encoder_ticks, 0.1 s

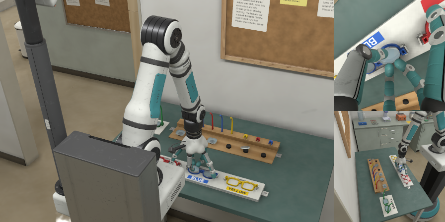R joints 7 21 139 -1 20 -8, 394 -39 43, -1 0 -100, 100 3 -1, 18, tips 0 -17 146, 89 -29 145, 11 14 146, -9 13 146, -90 -29 145. Torso joints 731. Base. Camera -775 -559 1146, 74 40 -55, 44 -89 -5
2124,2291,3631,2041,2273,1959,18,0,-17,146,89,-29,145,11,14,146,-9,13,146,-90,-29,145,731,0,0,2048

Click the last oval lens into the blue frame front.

2124,2301,3629,2039,2265,1955,3,0,-8,141,89,-29,145,7,8,142,-4,6,142,-90,-29,145,731,0,0,2048
